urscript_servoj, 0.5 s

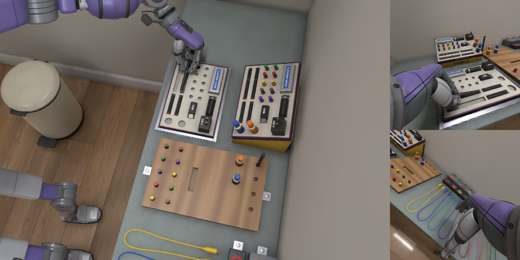R joints 24 33 -12 144 21 -103 33, 362 -192 129, -10 0 -99, 99 0 -10, 96, tips 15 -12 123, 21 106 124, 4 106 125, -13 107 122. L joints 45 54 -19 55 105 -57 -35, 498 431 21, -5 -48 -88, -99 12 0, 0, tips 15 -36 124, 16 -55 125, 6 -45 62, -10 -43 56. Torso joints 449. Base. Camera 572 -119 914, -4 37 -93, 100 7 -2
servoj([0.4211, 0.5698, -0.2051, 2.5108, 0.3641, -1.8041, 0.5820]) # right
rq_move(0) # right
set_thumb([0.015, -0.012, 0.123]) # right
set_index([0.021, 0.106, 0.124]) # right
set_middle([0.004, 0.106, 0.125]) # right
set_ring([-0.013, 0.107, 0.122]) # right
servoj([0.7785, 0.9423, -0.3358, 0.9619, 1.8319, -0.9924, -0.6079]) # left
rq_move(255) # left
set_thumb([0.015, -0.036, 0.124]) # left
set_index([0.016, -0.055, 0.125]) # left
set_middle([0.006, -0.045, 0.062]) # left
set_ring([-0.010, -0.043, 0.056]) # left
set_torso([0.449])
set_base([0.000, 0.000, 0.0000])

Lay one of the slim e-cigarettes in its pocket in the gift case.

servoj([0.7616, 0.9374, -0.3312, 0.9752, 1.8337, -0.9737, -0.5876]) # left
rq_move(254) # left
set_thumb([0.018, -0.047, 0.121]) # left
set_index([0.018, -0.044, 0.121]) # left
